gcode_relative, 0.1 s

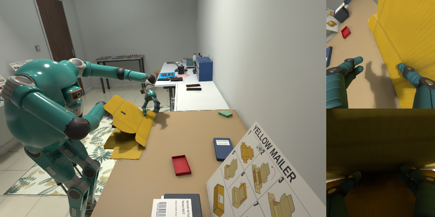R 482 -5 821, 77 9 -63, -5 100 8, 88, tips 0 -53 146, 12 52 146, -12 51 147. L 555 89 881, 5 -71 -70, -82 38 -44, 78, tips 0 48 145, 12 -47 147, -12 -47 147. Base. Camera 766 -960 1357, -11 91 -39, 99 9 -7

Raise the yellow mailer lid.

T1 G91 G1 X0.0 Y0.0 Z0.0 A0.0 B0.0 C0.0 S73.2
T2 G91 G1 X-0.2 Y0.1 Z-0.9 A0.0 B0.0 C0.0 S84.5
